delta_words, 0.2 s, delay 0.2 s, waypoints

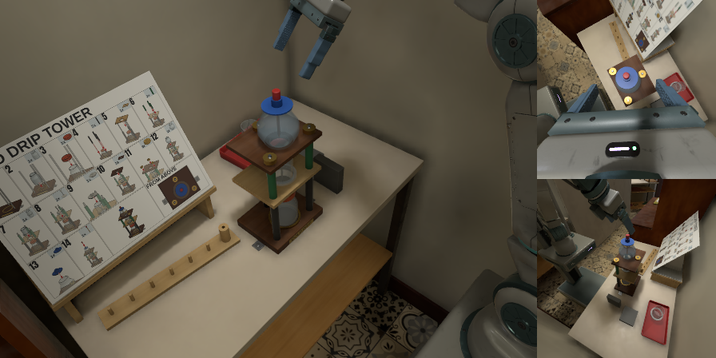R 17 394 707, -51 84 -21, -38 0 92, 104. Camera 844, -5 70 71, 100 7 0

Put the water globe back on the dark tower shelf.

R right 1 up 4 away 2 tipnear 1
